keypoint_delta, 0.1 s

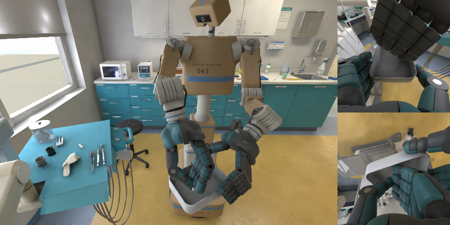R 71 386 332, 26 87 -41, 96 -21 18, 0, tips 0 -12 181, 43 5 184, 14 5 184, -14 5 184, -43 5 184. L 138 411 368, -73 53 -42, -49 2 87, 114, tips 0 69 181, 43 -71 184, 14 -71 184, -14 -71 184, -43 -71 184. Camera 490, 0 45 89, 100 0 0

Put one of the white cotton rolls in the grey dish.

R500500500501500501501499501t500504498i500500499m500500499r500500499l500500499 L501500500506500487492500513t500479501i500508501m500508501r500508501l500508501
